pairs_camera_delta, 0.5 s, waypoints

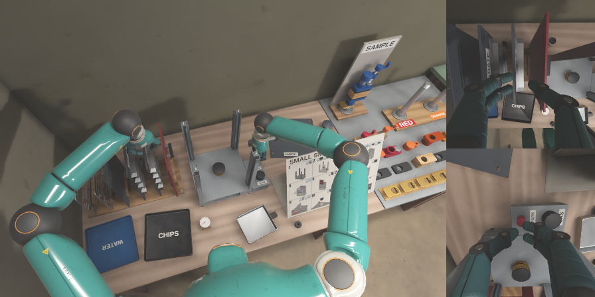R 141 28 1119, -1 50 86, 29 83 -48, 6, tips 0 -12 145, 12 11 146, -12 11 147. L -268 0 909, -8 28 96, 97 -18 13, 24, tips 0 21 145, 12 -20 147, -12 -20 147. Base. Camera 1109, 1 -51 -86

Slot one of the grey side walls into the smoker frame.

R: position x=+0 y=+1 z=+1 rotation rx=-0.1 ry=-0.2 rz=-0.2 grip=-1 thumb thumb_x=+0 thumb_y=+0 thumb_z=+0 index index_x=+0 index_y=+0 index_z=+0 middle middle_x=+0 middle_y=+0 middle_z=+0 | L: position x=-19 y=-9 z=+18 rotation rx=+0.3 ry=-1.9 rz=-2.6 grip=+1 thumb thumb_x=+0 thumb_y=+0 thumb_z=+0 index index_x=+0 index_y=+0 index_z=+0 middle middle_x=+0 middle_y=+0 middle_z=+0 | base forward=+0 left=+0 turn_left=+0.0
